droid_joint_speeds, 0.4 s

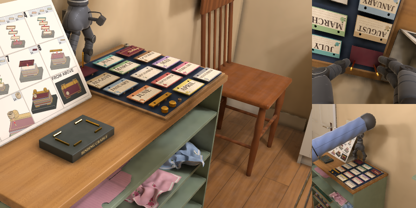R joints 113 25 -125 89 -66 21 64, 862 -169 850, 0 0 -100, 3 100 0, 77, tips 0 -51 177, 15 49 178, -15 49 178. Torso joints 561. Camera 264 880 1346, 27 -84 -46, -94 -34 7

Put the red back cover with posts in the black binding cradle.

[-0.01, 0.00, 0.00, 0.00, 0.00, -0.01, 0.00, 0.52, 0.000, 0.011, 0.000, 0.000, -0.011, 0.000, 0.000, -0.011, 0.000, 0.000]
